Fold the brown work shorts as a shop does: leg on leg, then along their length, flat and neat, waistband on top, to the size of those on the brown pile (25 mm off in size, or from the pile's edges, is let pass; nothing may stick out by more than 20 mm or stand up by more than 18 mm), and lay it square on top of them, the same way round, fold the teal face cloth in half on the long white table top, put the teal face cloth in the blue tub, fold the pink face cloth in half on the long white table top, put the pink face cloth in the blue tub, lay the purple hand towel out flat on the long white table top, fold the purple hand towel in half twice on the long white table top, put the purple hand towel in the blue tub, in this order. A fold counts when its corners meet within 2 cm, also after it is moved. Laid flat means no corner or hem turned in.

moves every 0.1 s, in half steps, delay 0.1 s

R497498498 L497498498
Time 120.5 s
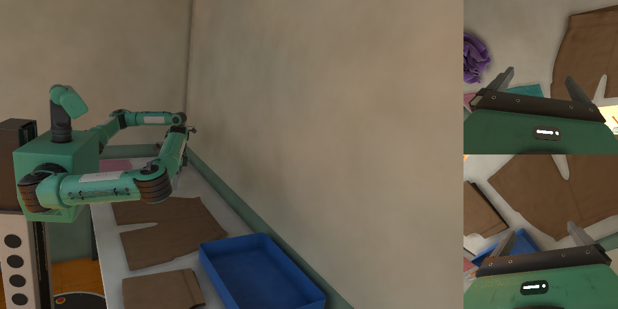C519 R454648573500600500491500600110e449608481 L434663700500600500510500401110e345623719

B498503500
B493512500
B487524500
B481536500
L494500506 B475545501
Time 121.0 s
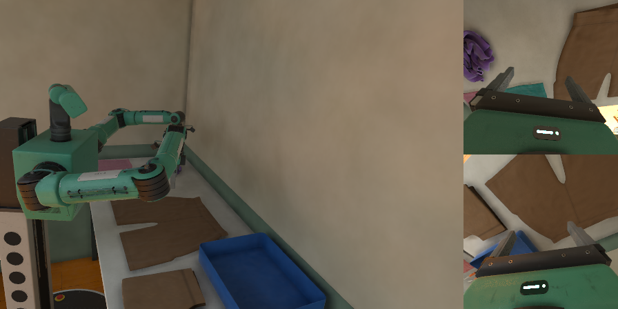C519 R448648581500600500491500600110e443608490 L428662708500600500510500401110e338624728

R497498505 B472550501
B471553500
B471553500
R501500494 B472550500
B475544501
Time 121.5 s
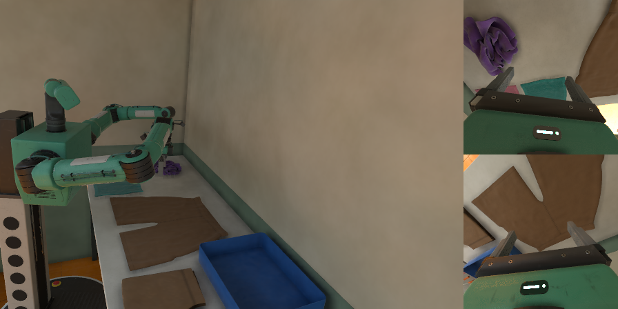C519 R429648609500600500491500600110e425608517 L409663735500600499511499401110e320623754

B480536501
B486526500
B492514500
hold
hold
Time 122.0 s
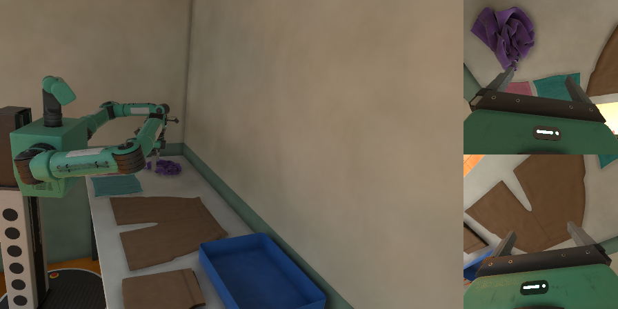C519 R422648620500600500491500600110e417608528 L401663747500600499511499401110e312623766

hold
L496498502
hold
hold
hold
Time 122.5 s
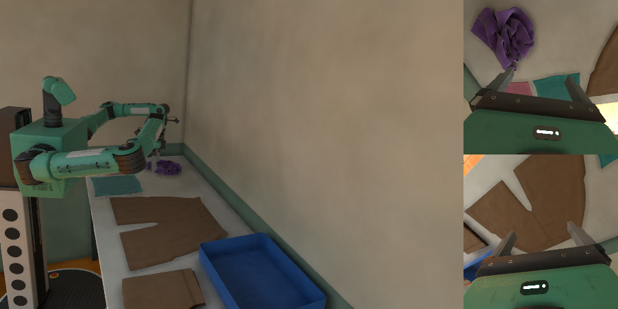C519 R422648620500600500491500600110e417608528 L401663747500600500511499401110e312623765

hold
hold
hold
R485498505500498500460 L512498489500498500460
R471500508500496500460 L529498473500496500460
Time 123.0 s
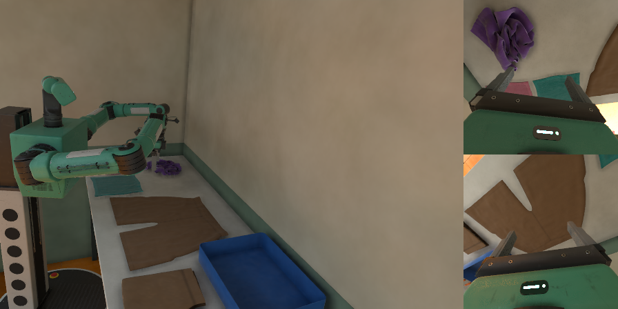C519 R421648620500600500491500600110e417608528 L402663746500600500511500401110e312623765

R458502514500494500460 L548500457500494500460
R447504521500494500460 L560504446500494500460
R437510524500492500467 L569506439500492500471
R434514527500490500500 L573508437501490498500e585454473
R434518527502490501500 L571512436501490498500e586458469
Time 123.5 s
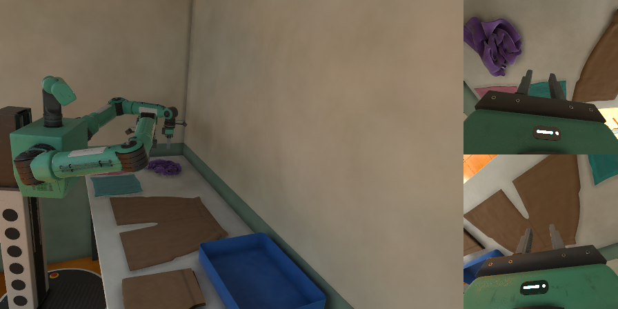C519 R407651627500600499483501599036e418607536 L420664732500600500518500402036e332611761

R436522526502490501500 L568514437500492500500e585468466
R439526525500490500500 L566518440498492499500e582476464
R442528525500490500500 L565520442499490497500
R442532525500490500500 L560522443501490498500
R446536523502490501500 L557524444501490498500
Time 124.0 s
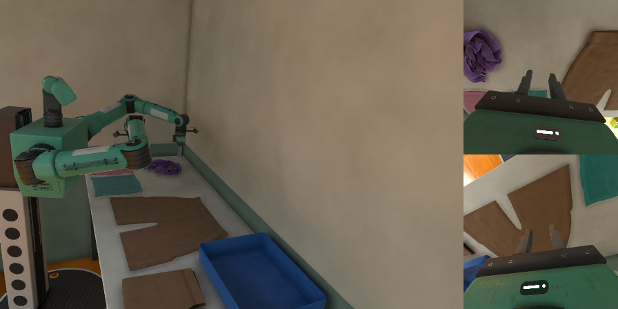C519 R391659634500600500474501597036e418610547 L438670716500600500527500404036e353605751

R448538522502490501500 L556526445500490500500
R450538523500490500500 L553528446500492500500
R450542523500490500500 L548528445499492497500e561500456
R453544522500490500500 L546530449499490497500
R456544522502490501500 L544530449500490500500
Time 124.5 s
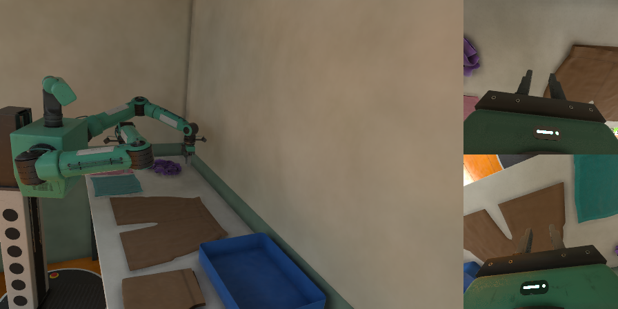C519 R377670641500600499465501594036e418615559 L453678702500600500535500406036e370605740

R458544521502490501500 L541534450500490500500
R460548522500490500500 L537534452501490498500
R463548522501490498500e492522542 L534534453501492498500
R464552520e492524540 L531538454
R467556519502498501500e493530533 L529542454498498499500
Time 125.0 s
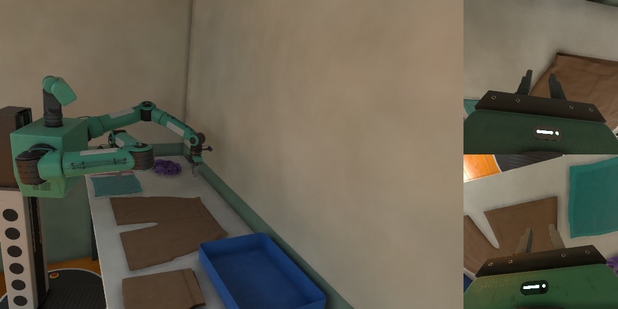C519 R368682647501600500457500590036e417620568 L463687691500600500542500409036e381609731

R469564519 L527552458
R471572520 L526558462
R475572517 L522560464e536534459
R477570514 L516556467
R482556510 L512542474
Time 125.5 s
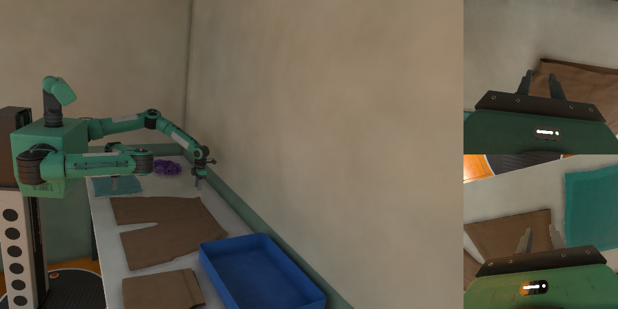C519 R360703653500600500457500590036e413632579 L471704680500600500543500410036e393618718

R489538507 L506530483
R493518503 L503514492
hold
hold
L497498498
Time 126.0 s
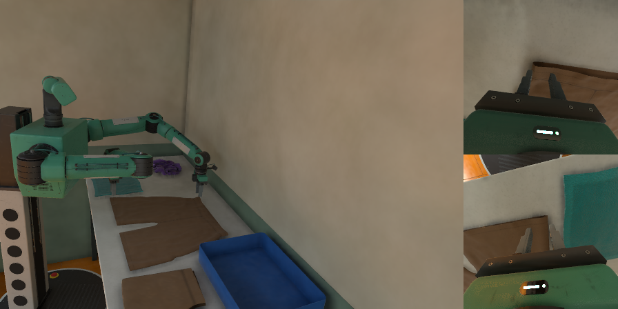C519 R359709654500600500457500590036e412635581 L472709678500600500543500410036e394621716

hold
hold
R498498496 L497496498
hold
hold
L497496498
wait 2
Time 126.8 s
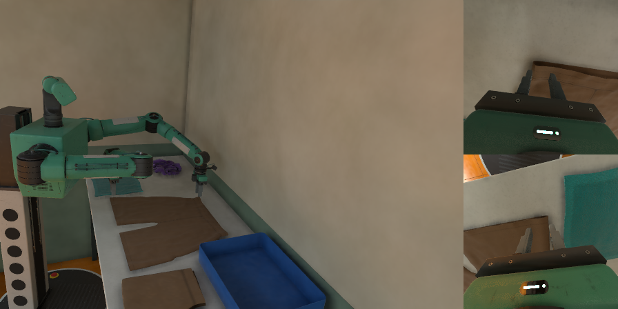C519 R359709654500600500457500590036e413635581 L472709678500600500543500410036e394621717

R498504499 L498504499
R498512499 L498510499
R497520501 L497520501
R497526501 L496526502
R498528503 L494530501
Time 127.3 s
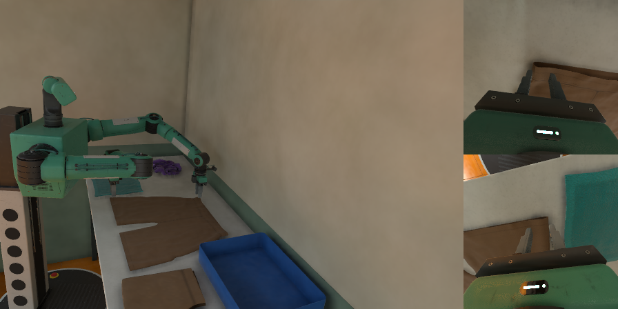C519 R359712654500600500457500590036e412637582 L472712678500600500543500410036e394624717

R499528502 L494528501
R497522501 L496522500503498499500e507508488
R497516501 L497514501e506506490
R498508499 L498504499500500500500
R498502499498500499500
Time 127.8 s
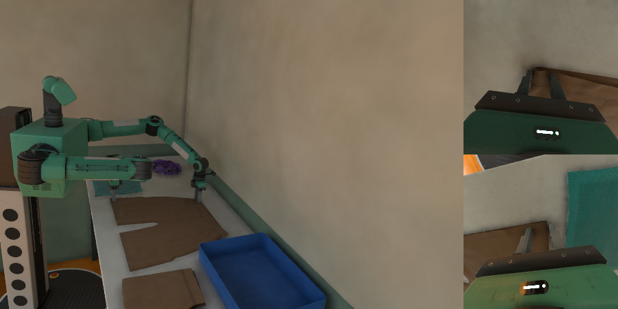C519 R359719655500600500457500590036e411640583 L471719679500600501543501410036e395626716

R498498499
hold
hold
R499500497 L498502499
R498502499
R498504499 L498502499
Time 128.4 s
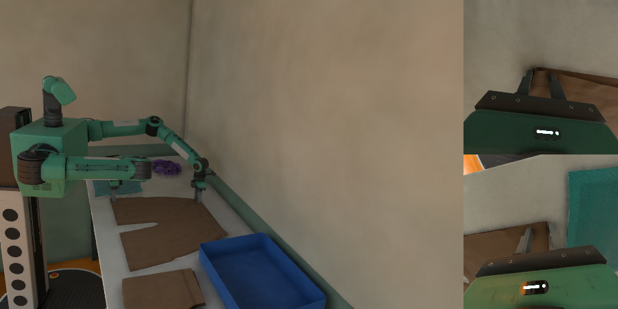C519 R359719655500600499457501590036e411640584 L471719679500600500543500410036e395626716

R498504499
R499504497 L498504499
hold
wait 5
R498504499502500501495 L498504499502500501494
hold
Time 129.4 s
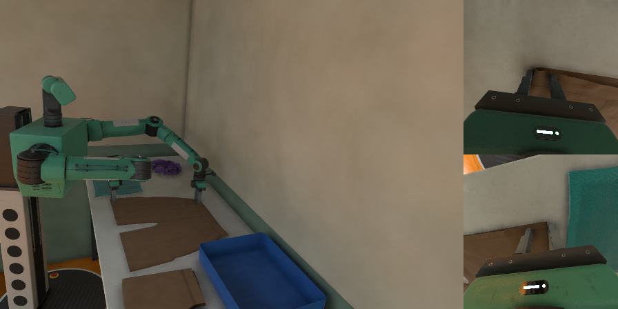C519 R359719655500600499457501590037e411640584 L471719679500600500543500410036e395627716

hold
hold
R498502499500500500493 L497504501501500498495
hold
R498504499 L496504502502500501500
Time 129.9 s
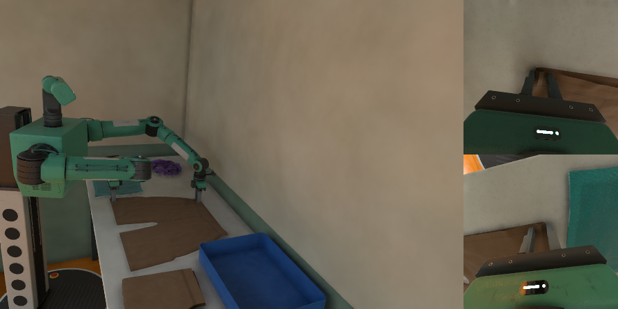C519 R359719655500600499457501590026e411640584 L471719679501600500543499410025e395626716

hold
R498504499503500499495 L497504501502500501495
hold
hold
hold
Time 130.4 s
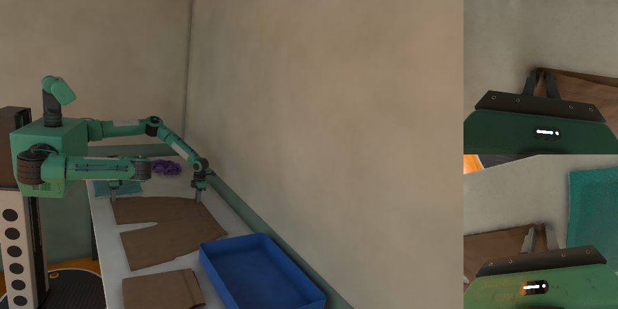C519 R359719655501600500457501590022e411640584 L471719679500600500543500410021e395627716

R498502499500500500493 L497504501502500501493
hold
R498504499
hold
R498504499502500501495 L497506501502498501494
hold
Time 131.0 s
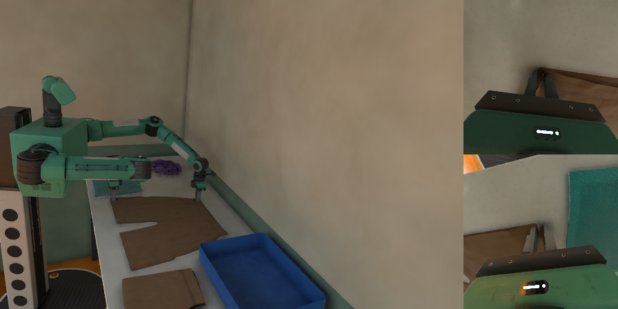C519 R359719655501600499457501590012e411640584 L471719679500600500543500410011e395627716

L497504501500500500500
hold
R498502499500500500494 L498504499501500498495
R498504499500500500494 L498504499503500499495
hold
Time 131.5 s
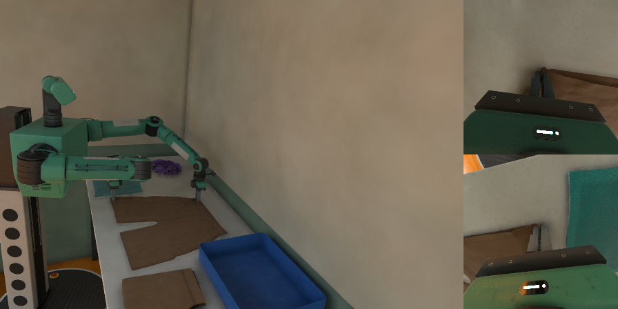C519 R359719655501600499456501590004e411640584 L471719679501600500543500410004e395626716

hold
hold
R499502497 L498506499500500500500
R499504497 L498504499
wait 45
R501494494 L499500497
R504484490 L499496494
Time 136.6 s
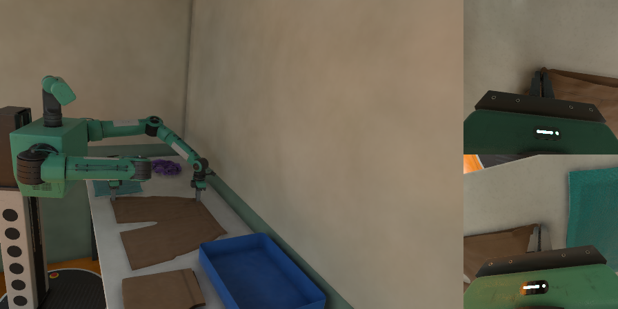C519 R359719655501600500456501590004e411640583 L471719679500600500543500410004e395626716

R504472486 L500486493
R507462481 L501478491
R509456478 L502472489
R510452476 L502472489
R510454473 L502472489
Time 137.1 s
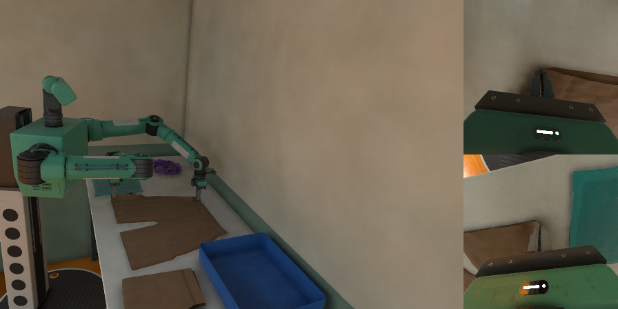C519 R361711652500600500457500590003e413635579 L472715678500600500543500410003e395625716

R513456472 L503474488
R514458471 L504474486
R512458470 L503476488
R512460470 L503478488
R513462468 L504478486
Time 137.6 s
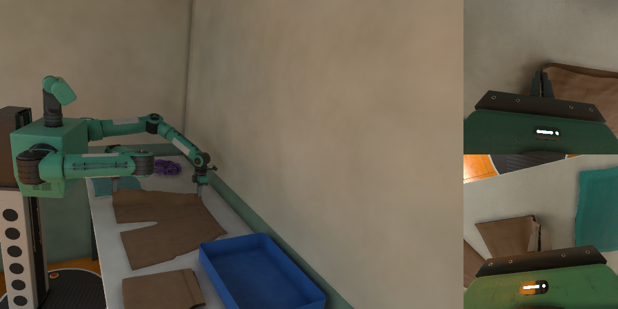C519 R365698644500600500457500590003e417627568 L473708675500600500543500410003e395622714

R516462467 L504478486
R515462465 L505478484
R516462463 L506478483
R516464463 L506478483e508490479
R516466463 L505480484
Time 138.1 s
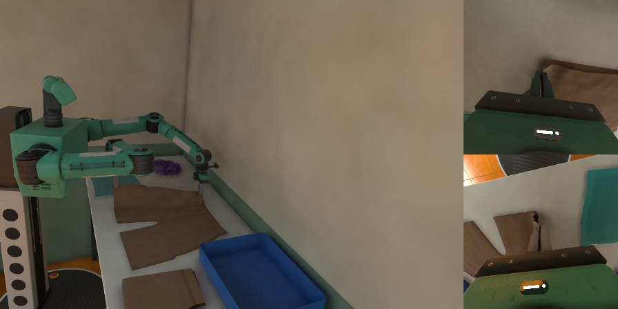C519 R370688635500600500457500590003e419621557 L475703671500600500543500410003e397619711

R516464460 L506482483
R517466458 L507482481
R517468458 L507482481
R518472460 L506484483
R516474463 L505486482
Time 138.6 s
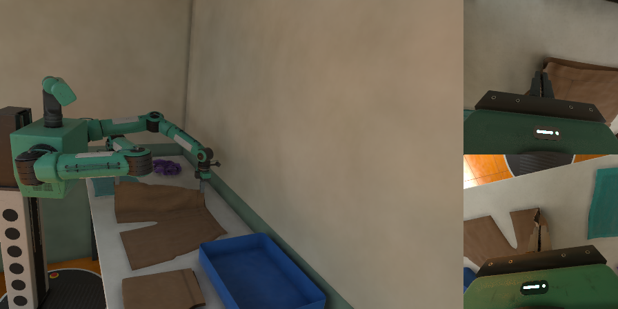C519 R375679624501600500457500590003e420616543 L477698666500600500543500410003e398618707

R511480471 L502488485
R507486478 L502492489
hold
R499498497 L498498499
hold
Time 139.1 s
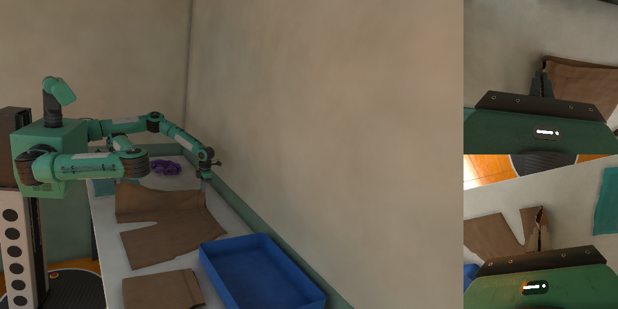C519 R377676618500600500456500590003e419615537 L478697664500600500543500410003e399617706

R498498499
hold
hold
hold
hold
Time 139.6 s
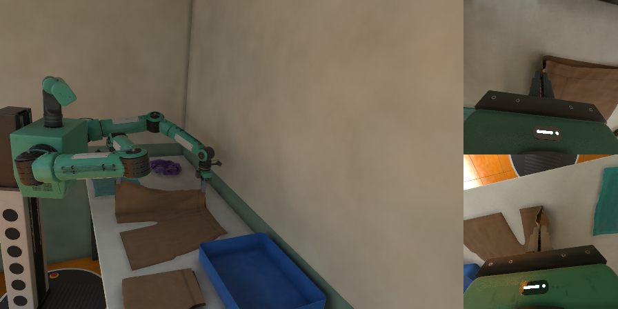C519 R377676618500600500457500590003e419615537 L478697664500600500543500410003e399617706

hold
B501497500
B505487500
B509474500
B514462501
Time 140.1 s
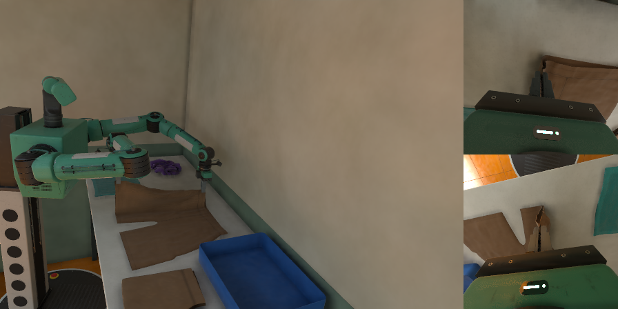C519 R378676617501600499457501590003e420615535 L479697663500600500543500410003e400617704

B517453500
B520447500
B521443501
B521442501
B520444500
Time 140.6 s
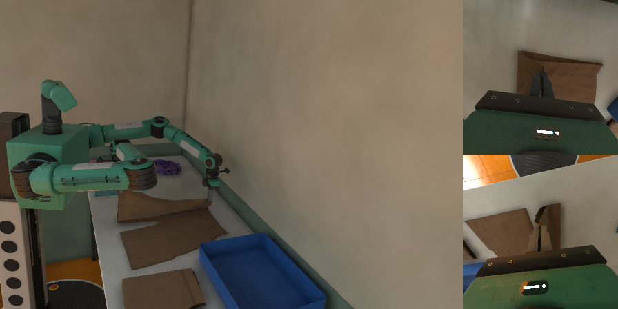C519 R392676589500600500456500590003e435615504 L493697634500600500544500410003e415617673

B519449500
L497496501 B516457500
B512467500
B508479500
hold
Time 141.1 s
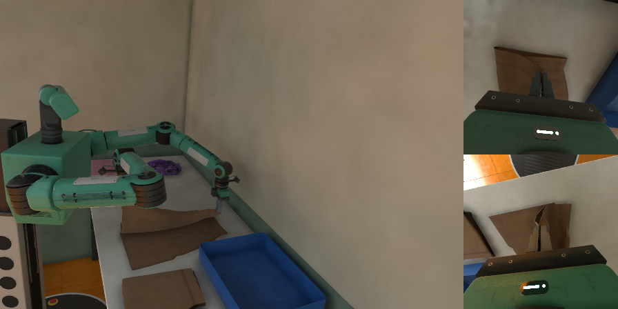C519 R403676565500600500456500590003e445615484 L504697611500600501544501410003e424617653

hold
hold
hold
hold
hold
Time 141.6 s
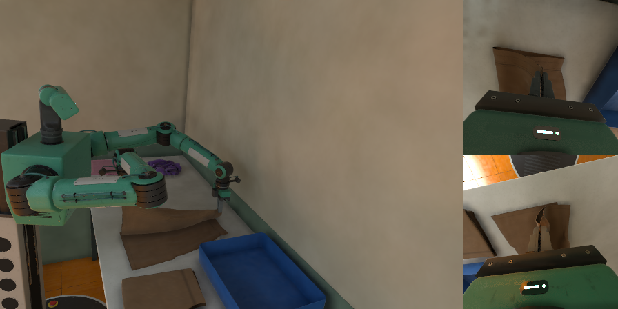C519 R403676566500600500456501590003e445615484 L504697611500600500544500410003e424617653

hold
hold
hold
hold
hold
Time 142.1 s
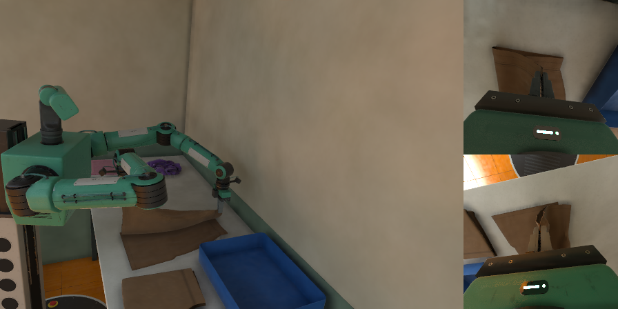C519 R403676565500600500456500590003e445615484 L504697611500600500544500410003e425617653

hold
hold
hold
hold
hold
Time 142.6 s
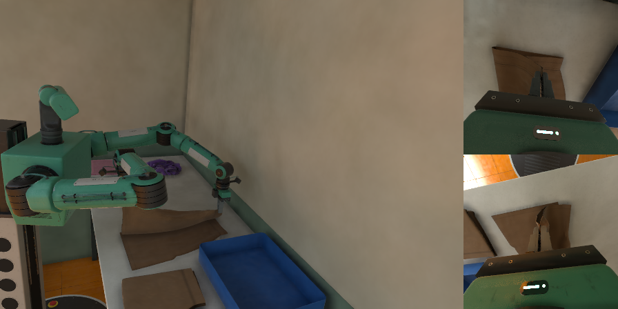C519 R403676565500600500456500590003e445615484 L504697611500600500544500410003e425617653

R503502492502500501500 L499498497503500499500
R505506484503500502500 L499500497504500500500
R511510476508500503500 L500502493507500500500
R515514469510500504500 L501504491509500501500
R515516465511500505500 L501502491510500499500
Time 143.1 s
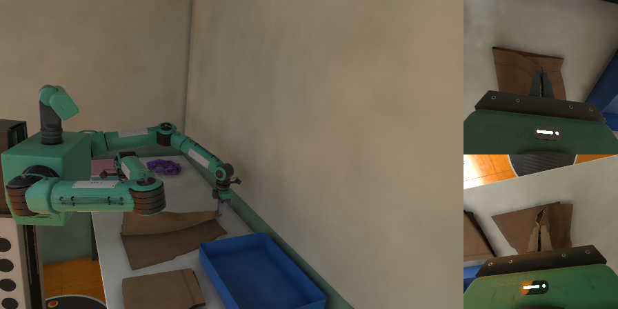C519 R406678561498600504456495590003e445619475 L504698610500600505544505410003e426617650

R516518463511500505500 L502504494510500499500
R518520464510500506500 L502504494512502500500
R518522464510502506500 L502506494512502500500
R517522466511502505500 L500506493512500500500
R517522466511500505500 L500506493512500500500
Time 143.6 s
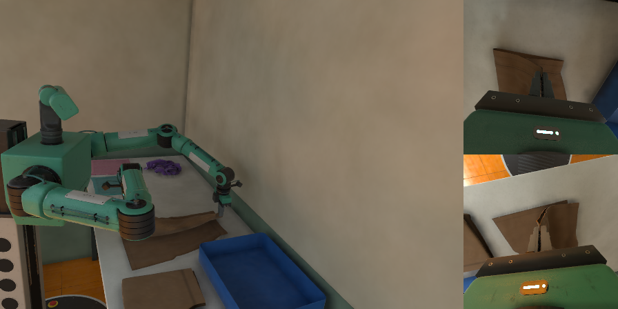C519 R411684551493599515458484589003e441628455 L505700608499599515543514411003e428618644

R516524467511500505500 L502506494512500500500
R516524467511500505500 L502508494512500500500
R515524469511500505500 L502508494512500500500
R516524470513500506500 L500508496512500500500
R516526470513500506500 L500508496512500500500
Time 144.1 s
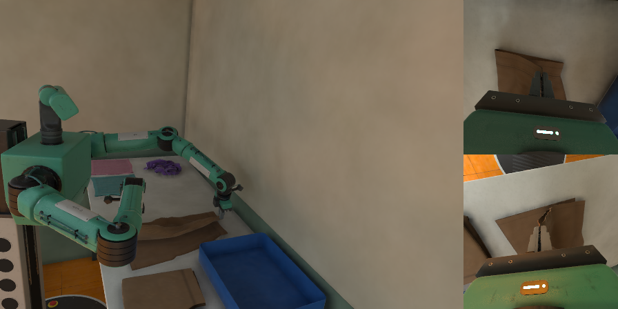C519 R416691542488596526458471586003e432637436 L506702607499597526543524413003e430619636

R515526472515500507500e458526443 L500508496513500499500
R514528474515500507500e459520445 L500508496514500500500
R515528472513502506500 L500508496513500501500
R515530472513502506500 L500510496512500500500e509528470
R513530475515500507500 L500512496512500500500e509532470
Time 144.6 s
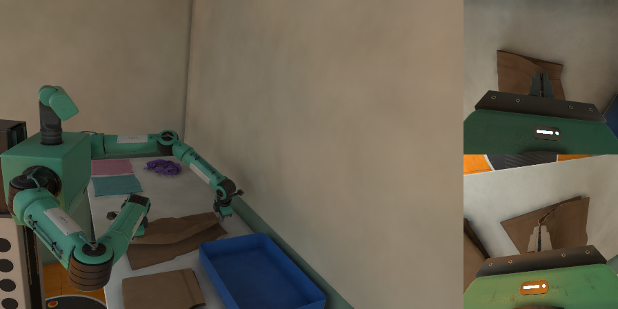C519 R421699534482591538461458582003e421643422 L507705605498593538543535417003e432622629

R512532477515500507500 L500516496514500500500
R512532477515500507500 L502514494514502500500
R511532479516500508500 L500516496517502499500e507534459
R510532480519500507500 L502518497522500499500e504548456
R509532482519500507500 L500520496522500499500
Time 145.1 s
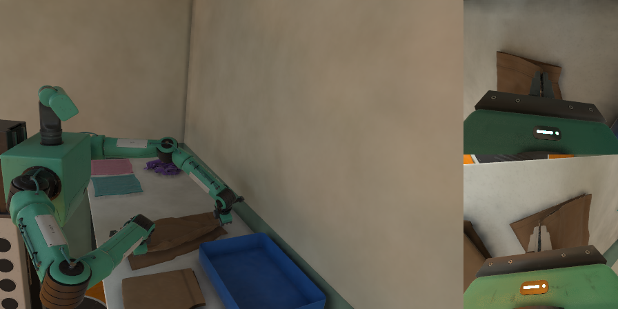C519 R424709528476582552465443574003e410650412 L508710604498586552542548423003e434630619

R508530484516500508500 L499518497519500500500
R505524489512500507500 L499516497514500500500
R503514495510500504500 L501510498510500499500
R499506497
hold
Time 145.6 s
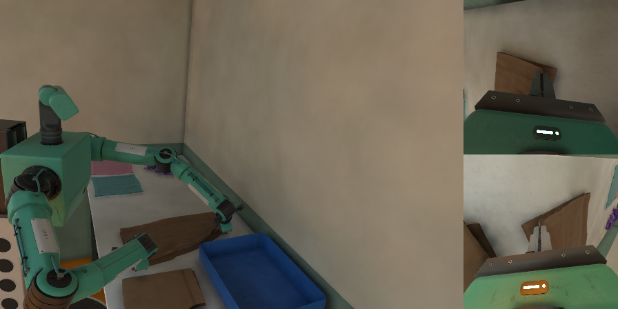C519 R426715525472575560467433567003e404653409 L509714603497579562542557429003e434637611

hold
L496498502
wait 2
R498498503 L498498503
R497498505 L497498505
R498498503502500501500
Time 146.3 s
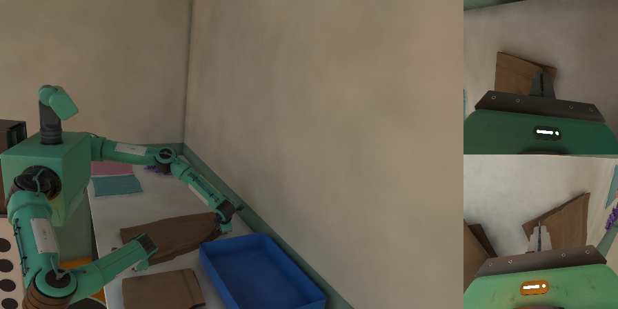C519 R426715525472575560467433567003e405653409 L509714603498579561543556429003e434636611

hold
hold
hold
R497498501497500501515 L497496501500500500515
R498494499497500501527 L498496499502500501527
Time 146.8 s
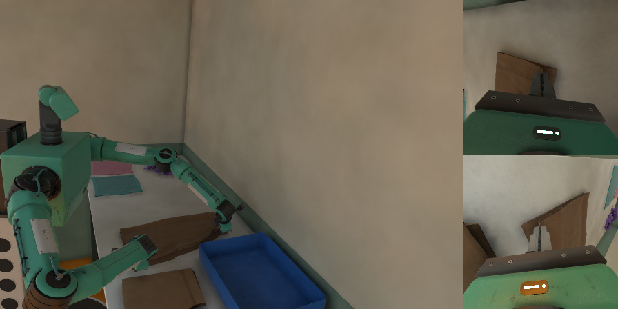C519 R426715525471574560468433567011e405653409 L509714603498579561542556429003e434636611

R499492497 L499494497
R499494497 L498494496
R499494497 L499494497
R501494498 L499494497
R501494498 L499494497
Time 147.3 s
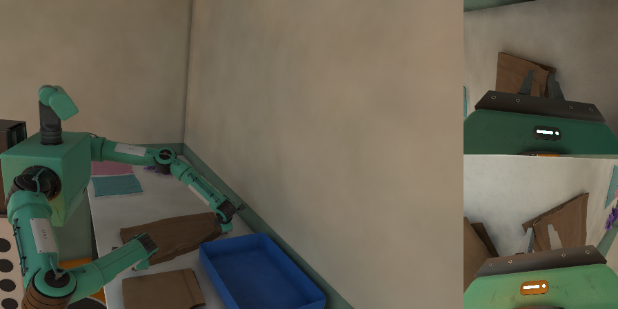C519 R426713524471575560468433567030e404653409 L509713602497578562542557430030e434637609

R499494497 L499494497498502499500
R502492494498500499500 L500494493498502496500
R505490489497500498500 L502492489497502493500
R507486481495500497500 L506486483494502491500
R509480478493500496510 L508482479493504489510
